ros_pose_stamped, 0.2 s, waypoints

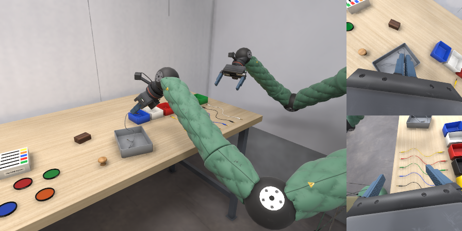R 683 -304 190, 33 70 -63, 91 -42 1, 110. L 1035 72 160, 71 -12 -70, -16 -99 0, 5. Camera 666 855 505, 23 -89 -40, -97 -26 0
right_pose: {position: {x: 0.6830, y: -0.3040, z: 0.1904}, orientation: {x: -0.760, y: -0.486, z: -0.365, w: 0.230}}
right_gripper: {position: 0.1100}
left_pose: {position: {x: 1.0348, y: 0.0724, z: 0.1600}, orientation: {x: 0.918, y: -0.075, z: 0.388, w: 0.032}}
left_gripper: {position: 0.0046}

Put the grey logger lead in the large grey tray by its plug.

right_pose: {position: {x: 0.6828, y: -0.3042, z: 0.1908}, orientation: {x: -0.760, y: -0.486, z: -0.365, w: 0.229}}
left_pose: {position: {x: 1.0254, y: 0.0884, z: 0.1196}, orientation: {x: 0.922, y: -0.076, z: 0.379, w: 0.030}}
left_gripper: {position: 0.0000}
